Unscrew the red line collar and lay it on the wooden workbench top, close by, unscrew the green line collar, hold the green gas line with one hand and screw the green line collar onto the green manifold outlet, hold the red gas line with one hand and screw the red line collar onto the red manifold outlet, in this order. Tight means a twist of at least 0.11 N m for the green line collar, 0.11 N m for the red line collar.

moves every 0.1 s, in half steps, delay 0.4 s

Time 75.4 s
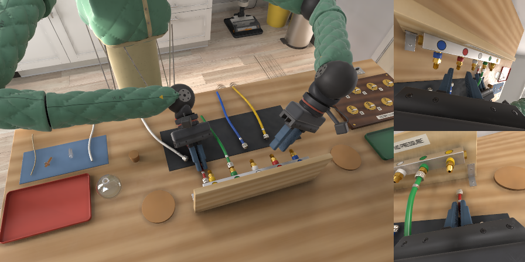C555 R510668332532555423407500462007e374607343 L559647338453581465420444477028e613618480

hold
R496478507
R493456515504502500500
R493436522516506505500
R495424526525508509500
R499414531528510511500e521448497
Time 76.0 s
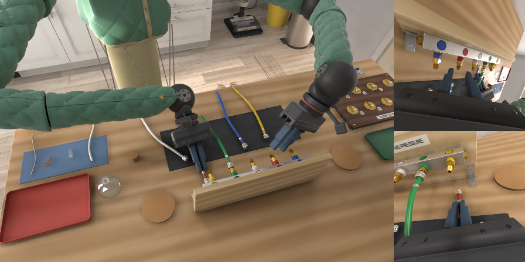C555 R510668332532555423407500462007e374607343 L559647338454581465420444477028e613618480

R507412533531510511500
R538430537525508509500
R570454536517506506500
R593474534
R598490530 L499496502
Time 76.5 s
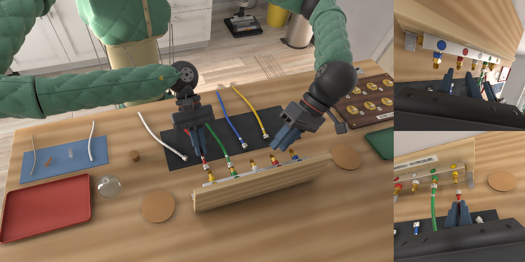C555 R509650339523570432405500468007e377594342 L559647338453581465420444477028e613618480

R600496529
R600496529 L496494502
R592500524495500497500e601504525
R580510516489500495500 Le494504487
R556520505478500493500
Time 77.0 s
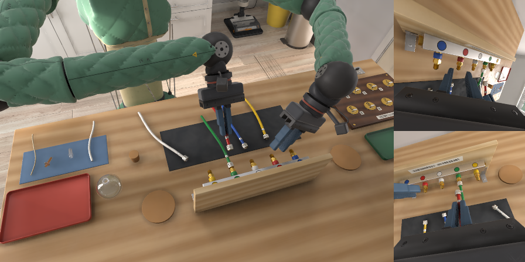C555 R530642347517578440404499472007e403592345 L559647338453581465420444477028e613618480

R529528495470498490500
R511534490470498490500
R502526489475500491500
R498518492480500494500 L501496503
R498512496486500496500 L504496505
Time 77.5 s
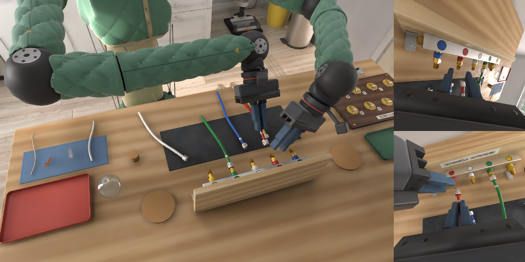C555 R552645351520570431404499472007e422592350 L559647338453581465420444477028e613617480

R498504499
hold
hold
hold
hold
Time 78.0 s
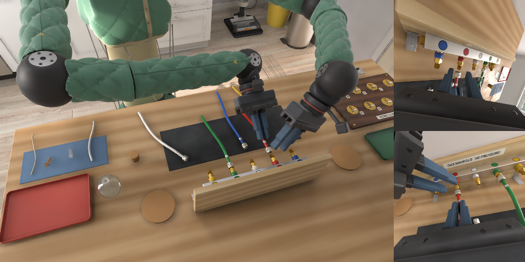C555 R553652349524555420404500472007e424594350 L560647339454581465420444477028e613617481

hold
hold
R497498501
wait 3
R497494498496502500500 L494500501498500506500
R498494496492502497500 L493506500497500512500
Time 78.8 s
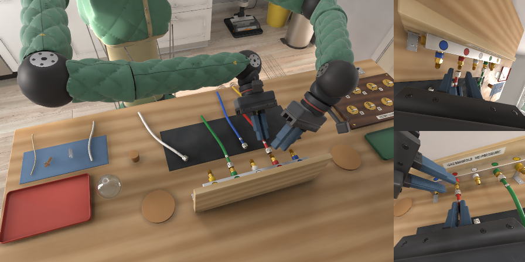C555 R553652349524555420404500472007e424594350 L560647339453581465420444477028e613617481

R500494496 L490512501496500514500
R502496494497500498500 L487516501495500516500
R500496493 L482516498497500512500
R498498492 L481518497497500508500
R498496492 L479516496
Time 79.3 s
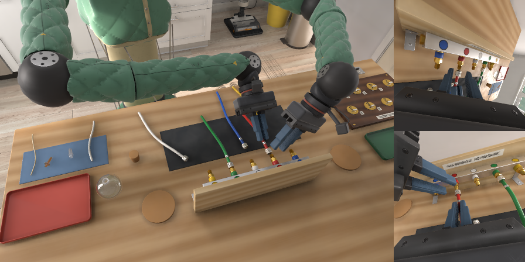C555 R553652348523553418404500473007e424594351 L559647338450579464423440477028e613619481

R500496493 L482514498
R499496494
hold
hold
L499498502500500500481
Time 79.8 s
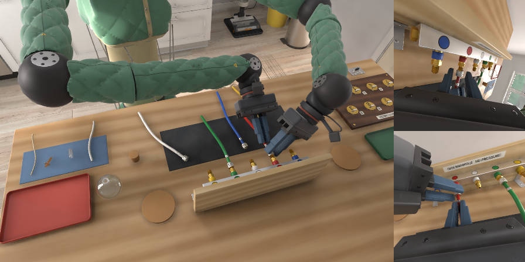C555 R554652346524551418404500472007e424594350 L555653338443573462429433479028e612625482

hold
L497496501
hold
L497496501500500496500
L499498502504500483500
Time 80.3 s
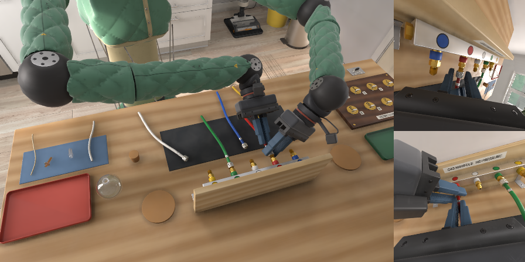C555 R554652345524551418404500472007e424594350 L555654338443573462429433479016e612626482

L499498502510500470500
L500498500511500464500
L500498500509500463500
L500498500509500463500
L500498500509502463500
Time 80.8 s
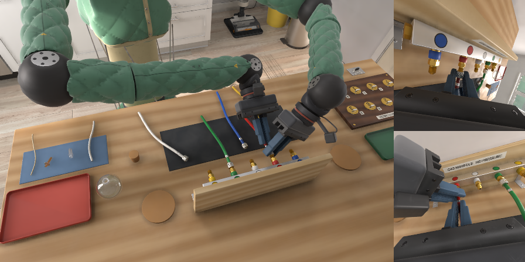C555 R554652345524551418404500473007e424594350 L555654338452580464422443477016e612621479

L502498501511502464500e484466454
L502498501511500464500
L502498501511500462500
L502496501511500462500
L502496501511500462500
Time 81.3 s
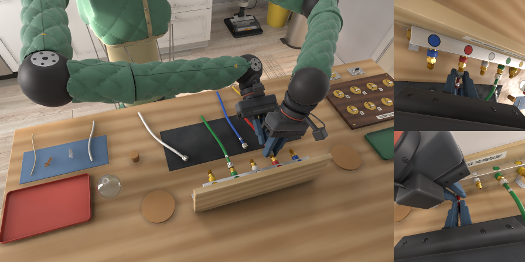C555 R554652345524551418404500472007e424594351 L555655338482595473407475473016e610611470

L502496501509502468510
L500496500507502478506
L497496501503500492500
hold
R496496502 L497496501501500503500
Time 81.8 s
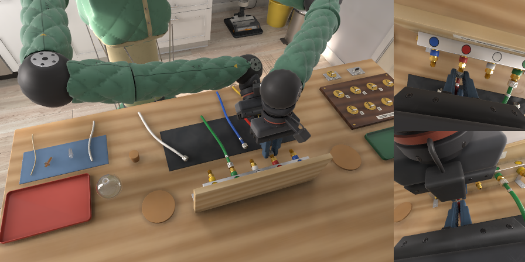C555 R554652345524551418404500472007e425594351 L556655338516597483405510472024e606602460

L503494499507500512500
L506496499515498521500
L503508499513498525500
L501524498506500523500
R497496501 L499534502500500522500
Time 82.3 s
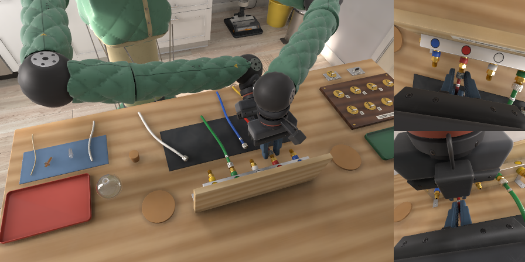C555 R554652345524551417404500473007e424594351 L557655338517597485405512472022e605602459

L496536502495500518500
L493536500495500516500
L491532499497500512500
L485520497
L481502497
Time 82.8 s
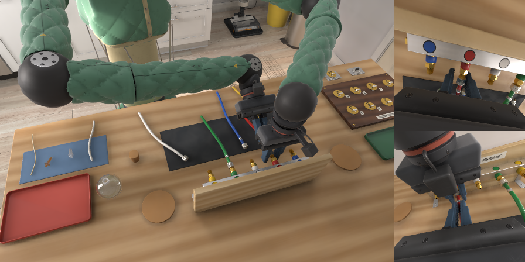C555 R554652345524551418404500472007e424594351 L557661337494599491404492472024e605609460

L484482499
L493466500
L499460502
R496496502 L499458502e497484491
L499458502
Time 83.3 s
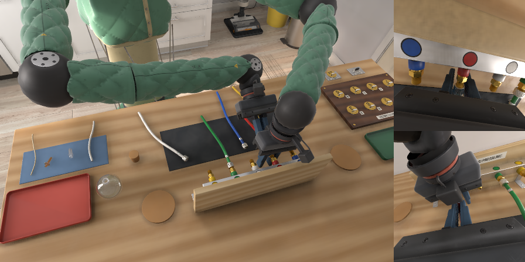C555 R554652345524551418404500472007e424594350 L554664336489599490405486472023e605612460

L502460501
L509476504
L516490505
L511512505
L499526502
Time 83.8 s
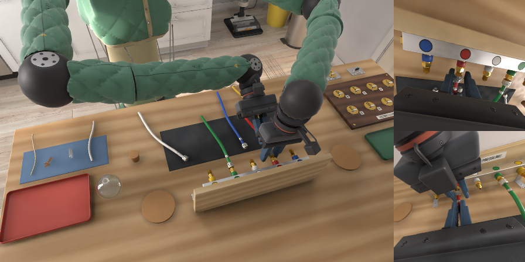C555 R554652345524551418404500472007e424594350 L555655337489599490405486472023e605607461

L497534501
R496498500 L497536501
L496536502
R497496501 L494532501
L488518500
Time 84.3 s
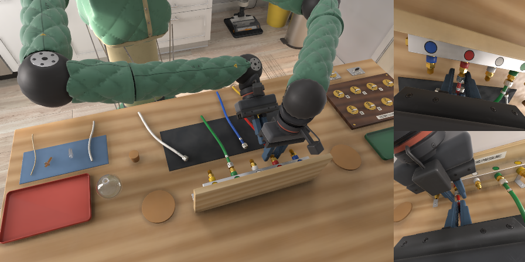C555 R554652345524551418404501472007e424594351 L556658337488599490405486472023e606608462

L481502497
L483484496
L493468500
L499460502
R498496503 L499458502
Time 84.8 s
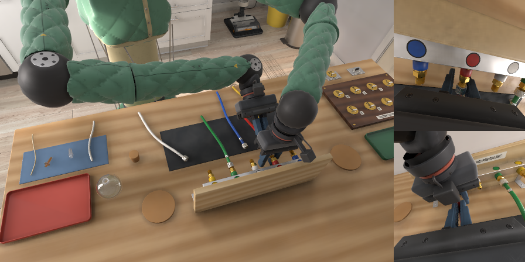C555 R554652345524551418404500472007e424594351 L554665336489599490405486472022e605612461

L499458502
R497496501 L502460501
L509474504
L515492507
L511512505
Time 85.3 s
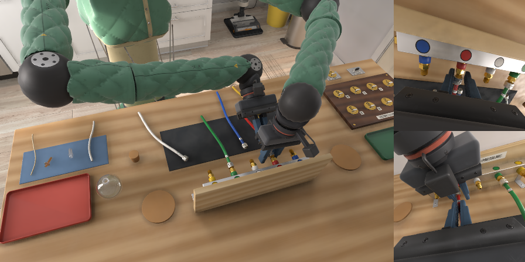C555 R554652345524551417404500473007e424594350 L555657336489599490405486472024e605608461

L502526501
R497498501 L497536501
L496536500
L497536501
L496532500
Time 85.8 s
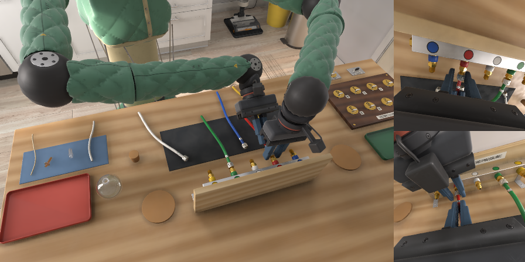C555 R554651345524551418404500472007e424594351 L557657337489599490405486473024e606608461

L487520499
L481502497
L485482497
L494468501e494488487
L499460502
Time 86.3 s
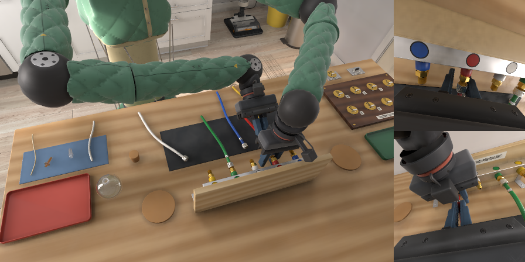C555 R554652345524551418404500472007e424594351 L555665336489599490405486472022e605612461

R496496502 L499458502
L499458502
L499460502
R497496501 L497472501
hold
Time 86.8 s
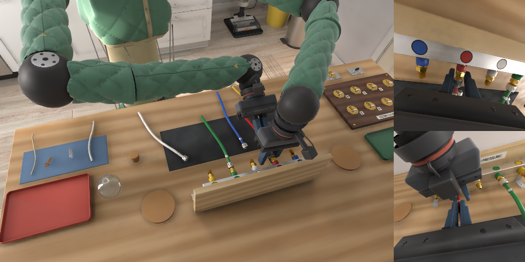C555 R554652345524551417404500473007e424594350 L555660336489599490405486472023e605610460

hold
hold
L505496503
L515498507
L511508505
L502518501
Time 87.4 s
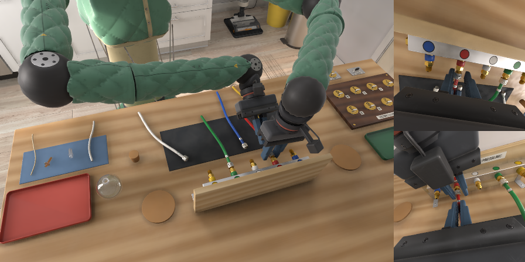C555 R554652345524551418404500473007e424594350 L555654336489599490405487472024e605607460

L497526501
R496498500 L497528501
L497528501
R497496501 L496526502
L488514500
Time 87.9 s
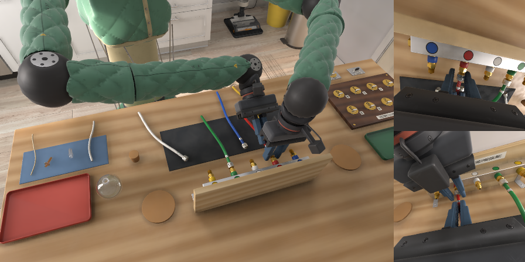C555 R554652345524551418404500472007e424594351 L557656337489599490405486473023e606608461

L482500495
L485486497
L493474500
L497466501
R496496502 L499464502
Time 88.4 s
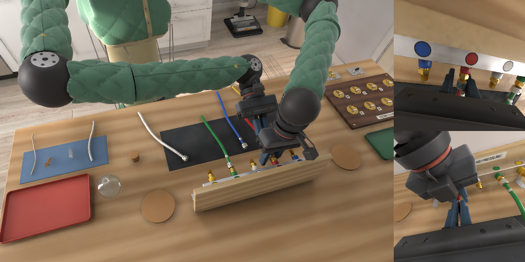C555 R554652345524551418404500472007e424594351 L555663336489599490405486472022e605611460

L499466502
L499470502
L507482504
L515492507499500502500
L511508505497500505500
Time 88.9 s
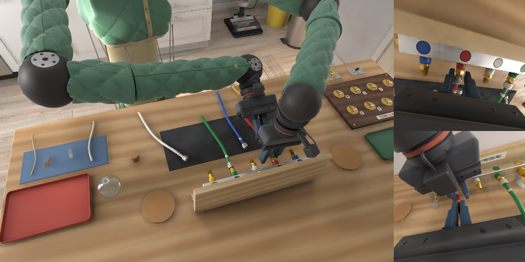C555 R554652345524551418404500472007e424594350 L555658336489599490405486472023e605609460

L502520501496500509500
L494528498496500514500
L491528499496500517500
R497496501 L489526498495500518500
R496496500 L485524497494500520500
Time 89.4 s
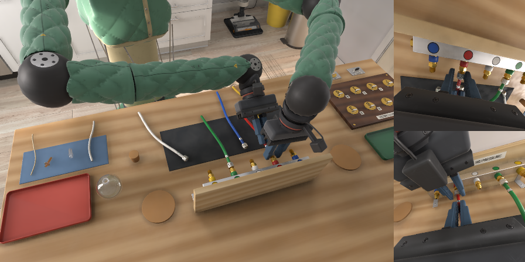C555 R554651345524551418404500472007e424594350 L557655336486598488405483473024e606609463

L479510496494498520500
L474494495494498520500
R496496502 L482480498494500520500
L496472500494500520500
L503466502493500519500
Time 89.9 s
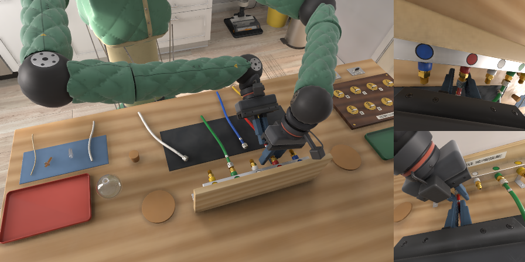C555 R554652345524551418404500472007e424594350 L554662336470594484410466474023e607617466

R497496501 L505466503491500521500e502512508
L507468504494500520500
L508470505493500519500
L504482505489496514500
L502490504485490509500
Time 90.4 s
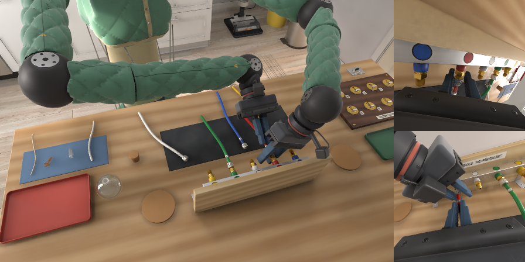C555 R554652345524551417404500473007e424594350 L553657335453586479418449476024e608620470

L500498504484488506500
L500502504485488505500
L498502503491494503500
R497498501
hold
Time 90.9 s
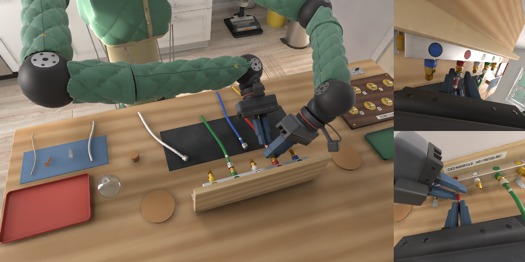C555 R554651345524551418404500473007e424594350 L555653336443576468426436478023e611624478

L497498501500500500486
hold
hold
L496496502
L496496502501500498500
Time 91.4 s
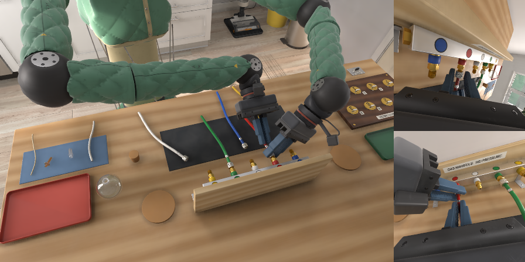C555 R554652345524551418404500472007e424594350 L555654336443573462429433479022e611626481

L499496502502500494500
L499496502502500489500
L499498502503500488500
L499498502504500486500
L499498502504500486500
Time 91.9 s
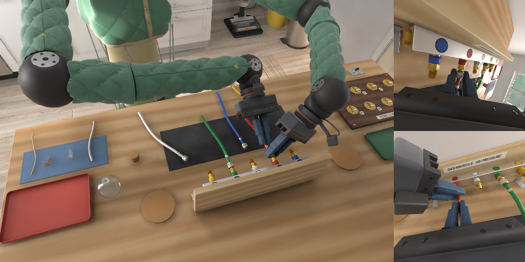C555 R554652345524551417404500473007e424594350 L555654336444574462428434479016e611625481

L499496502504500486500
L499496502504500486500
L499496502504500486500
L499498502504500486500
L499498502503500485500
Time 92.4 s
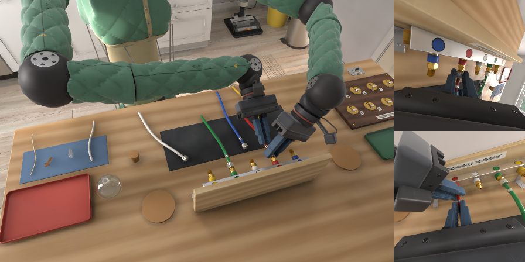C555 R554652345524551418404500472007e424594350 L555654336453581465420444476016e611621478

L499498502503500485500
L499498502504500486500
L499498502504500486500
L499496502504500486500
L499496502504500486500
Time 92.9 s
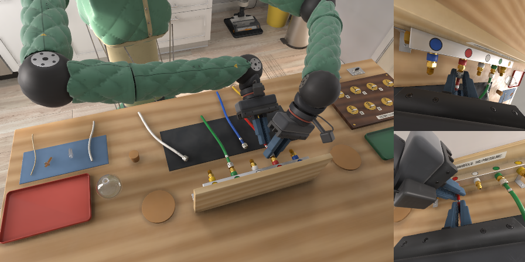C555 R554652345524551417404500472007e424594350 L555654336463587467415454475016e611618476

L499498502504500486500
L499498502504500486500
L499498502504500486500
L499498502504500486500
L499496502504500486500
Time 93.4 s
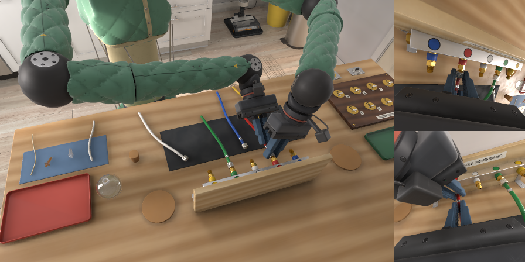C555 R554652345524551418404500472007e424594350 L556654336475592471409467473016e610614472

L499496502503500488500
L499496502503500488500
L499496502504500486500
L499498502504500486500
L499498502504500486500
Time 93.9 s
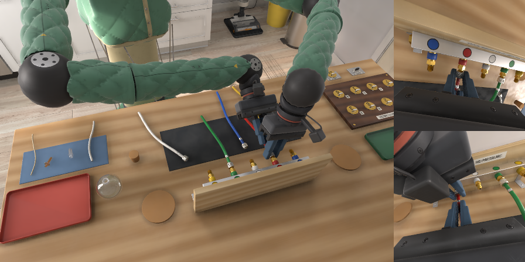C555 R554652345524551418404500472007e424594351 L556655336487596474406480472016e609611468

L499496502504502486500
L499498502504500486500
L499498502504500486500
L499498502504500486500
L499496502504500486500
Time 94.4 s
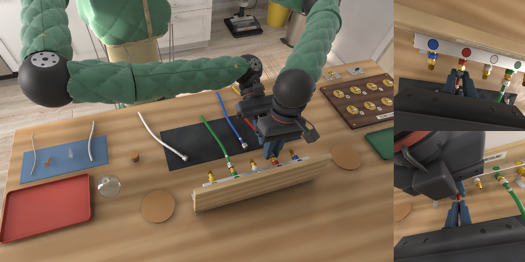C555 R554652345524551418404500472007e424594351 L556655337498597478405491472016e608608465

L499496502504500486500
L499496502503500485500
L499498502503500485500
L499496502504500486500e486490474
L499496502
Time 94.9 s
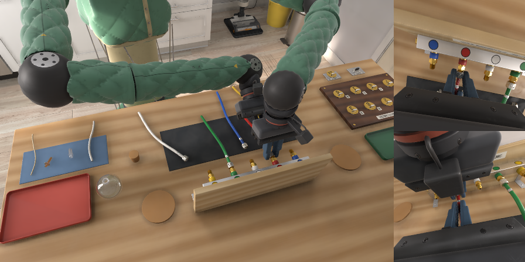C555 R554652345524551417404500472007e424594351 L556655337510598482404505472016e606605461

hold
hold
L499496502500500500510
L499496502500500500507
hold
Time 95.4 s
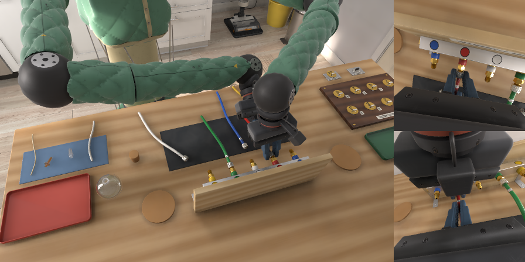C555 R554652345524551418404500472007e424595351 L557655337519597484405514472016e604602458

hold
L494496501498500506500
L494498501494500517500
L496500500492500528500
L494500501491500532500
L496498500491500532500
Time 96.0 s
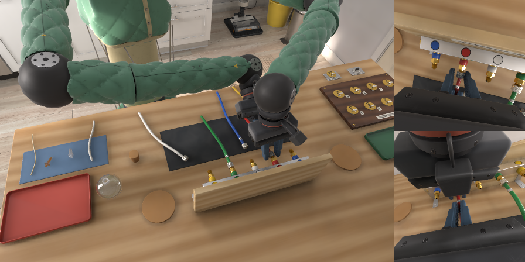C555 R554652345524551417404500473007e424595351 L557655337518597484405513472023e605602459

L493498500490500534500
L493496500490500534500
L494496501488500533500
L496496500489500531500
L496496500490500534500
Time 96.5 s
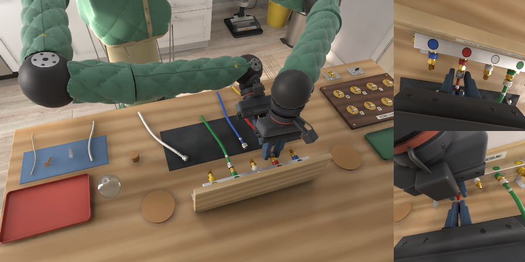C555 R554652345524551417404500473007e424595350 L556655337493597477405486472023e609610467

L493494500490502534500
L494496501490500534500
L497494501489500531500
L497494501490500530500
L497492501492500523500
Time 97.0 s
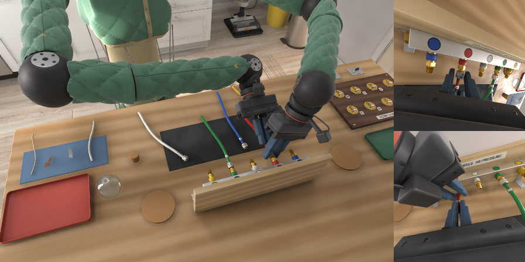C555 R554652345524551418404500472007e424595350 L555655336463587468414455475023e611619476

hold
hold
hold
L497496501500500500485
hold
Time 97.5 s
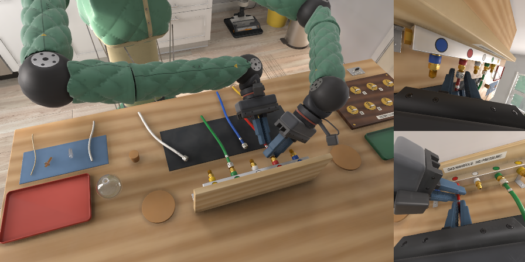C555 R554652345524551417404500473007e424595350 L555654336444573462428434479023e611626481

hold
hold
L496498502502500497500
L496498502503500492500e496490483
L496498502503500488500
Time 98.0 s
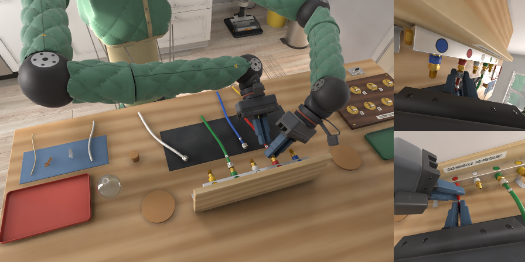C555 R554652345524551418404500472007e424595350 L555654336443573461429433479016e611626481

L499498502504500486500
L499498502504500486500
L499498502504500486500
L499498502504500486500
L499498502504500486500
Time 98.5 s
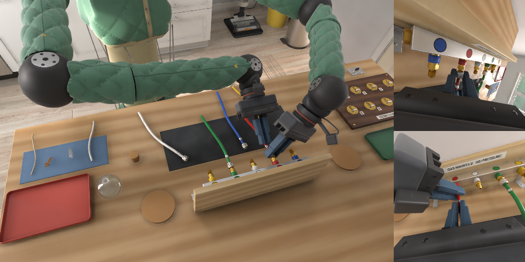C555 R554652345524551417404500473007e424595350 L555654336449578463424439478016e612623479

L499498502503500488500
L499498502504500486500
L499498502504500486500
L499498502504500486500
L499498502504500486500
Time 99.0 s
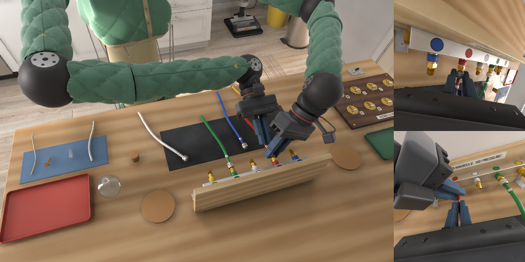C555 R554652345524551418404500472007e424595350 L555654336459584466417449476016e611619477

L499498502505500484500
L499498502504500486500
L499498502504500486500
L499498502504500486500
L499498502504500486500
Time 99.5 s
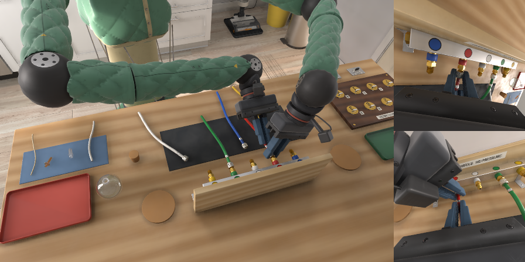C555 R554652345524551417404500472007e424595350 L556654336470590469412461474016e611615473

L499498502504500486500
L499498502504500486500
L499496502504500486500
L499496502504500486500
L499496502504500486500
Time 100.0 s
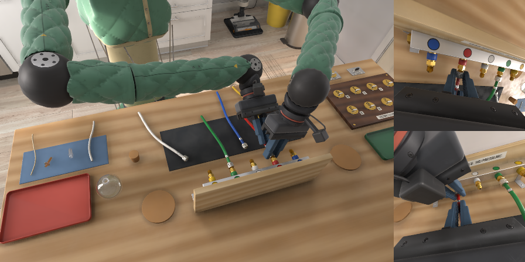C555 R554652345524551417404500472007e424595350 L556655336481594473408473472016e610612470

L499496502503502485500
L499498502501502487500
L499498502503500488500
L499498502504500486500
L499496502504500486500
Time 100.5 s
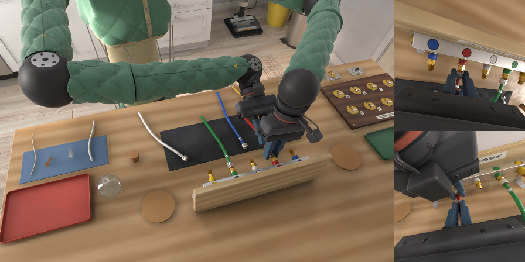C555 R554652345524551418404500472007e424595351 L556655337493597476405486472016e608608466

L499496502504500486500
L499496502504500486500
L499496502504500486500
L499498502504500486500
L499498502504500486500
